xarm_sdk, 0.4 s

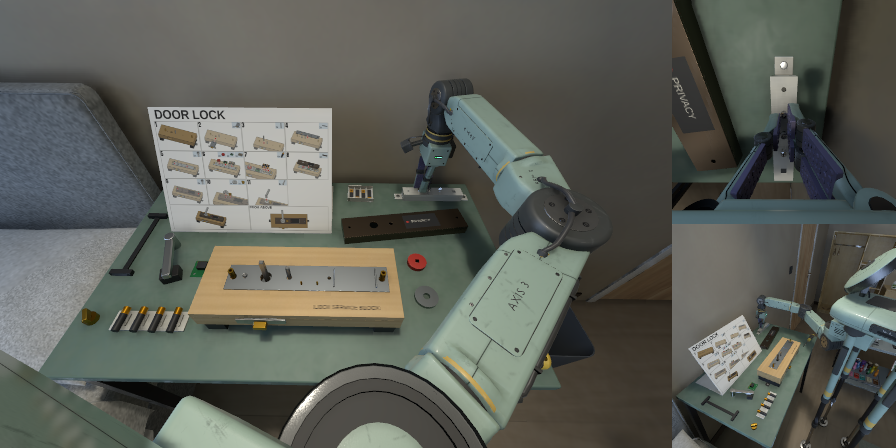R 870 20 47, 0 0 -100, 93 36 0, 8. Base. Head 22 48. Camera 229 29 538, 62 25 -74, 37 -93 0
arm.set_servo_cartesian([870.1, 20.4, 47.2, 179.9, 0.2, 110.9])
arm.set_gripper_position(57)
base.move(0.0, 0.0, 0.0)
head.move(22.0, 48.1)

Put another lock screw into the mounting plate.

arm.set_servo_cartesian([870.1, 20.3, 57.2, 179.9, 0.2, 110.9])
arm.set_gripper_position(0)
base.move(-0.1, -0.1, 0.0)
head.move(21.8, 48.0)
